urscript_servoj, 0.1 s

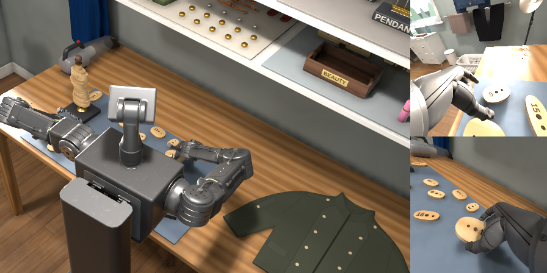R joints 76 5 -118 73 34 -28 106, 538 121 79, -10 39 -91, 97 24 0, 34, tips 13 7 104, 12 70 105, 6 38 53, -8 36 47, -18 35 42. L joints 2 84 -49 89 26 -59 172, 330 660 66, 44 24 -86, 48 -88 0, 45, tips 13 1 105, 13 -78 105, 5 -36 62, -8 -34 55, -18 -33 50. Torso joints 801. Base. Camera -721 -552 1596, 66 29 -70, 50 -86 11
servoj([1.3239, 0.0906, -2.0634, 1.2822, 0.5963, -0.4917, 1.8467]) # right
rq_move(147) # right
set_thumb([0.013, 0.007, 0.104]) # right
set_index([0.012, 0.070, 0.105]) # right
set_middle([0.006, 0.038, 0.053]) # right
set_ring([-0.008, 0.036, 0.047]) # right
set_little([-0.018, 0.035, 0.042]) # right
servoj([0.0310, 1.4739, -0.8573, 1.5532, 0.4490, -1.0378, 3.0036]) # left
rq_move(111) # left
set_thumb([0.013, 0.001, 0.105]) # left
set_index([0.013, -0.078, 0.105]) # left
set_middle([0.005, -0.036, 0.062]) # left
set_ring([-0.008, -0.034, 0.055]) # left
set_little([-0.018, -0.033, 0.050]) # left
set_torso([0.801])
set_base([0.000, 0.000, 0.0000])

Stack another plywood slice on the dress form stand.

servoj([1.4817, 0.0332, -2.0915, 1.3580, 0.8738, -0.4220, 1.6063]) # right
rq_move(196) # right
set_thumb([0.015, 0.027, 0.102]) # right
set_index([0.015, 0.050, 0.102]) # right
set_ring([-0.008, 0.036, 0.046]) # right
set_little([-0.018, 0.034, 0.043]) # right
servoj([0.0313, 1.4708, -0.8573, 1.5506, 0.4472, -1.0376, 3.0035]) # left
set_index([0.013, -0.079, 0.105]) # left
set_middle([0.005, -0.037, 0.062]) # left
set_torso([0.802])
set_base([0.000, 0.000, -0.0001])
